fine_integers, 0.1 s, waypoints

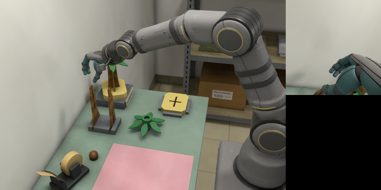R 604 -161 1026, 32 1 -95, 81 -52 27, 31, tips 13 18 104, 18 61 106, 3 61 105. Base. Camera 205 640 1586, 22 -78 -59, -97 -25 -3
60390,-16126,102638,25780,14542,4244,3058,1265,1780,10448,1764,6101,10555,348,6094,10511,0,0,0

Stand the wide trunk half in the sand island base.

62428,-19190,99802,23738,19494,1845,2981,1279,1760,10450,1759,6047,10508,351,6153,10524,2,50,1
